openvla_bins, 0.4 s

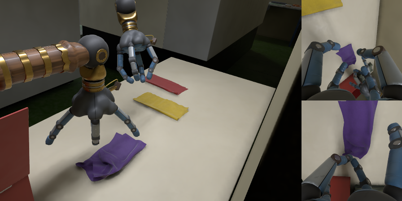R -174 119 729, -10 86 50, 26 51 -82, 0, tips 0 -9 179, 131 0 169, 0 8 178, -132 0 168. L -42 -90 903, 20 98 -1, 97 -20 -13, 49, tips 0 35 179, 60 0 179, 0 -34 179, -60 0 179. Base. Camera 598, 9 -86 -50

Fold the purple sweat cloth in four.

121 138 129 128 128 128 71 128 108 128 137 128 122 128 148 129 120 128 121 128 128 128 128 128 128 65 128 128 128 128 128 128 128 128 128 128 128 128 128 128 128
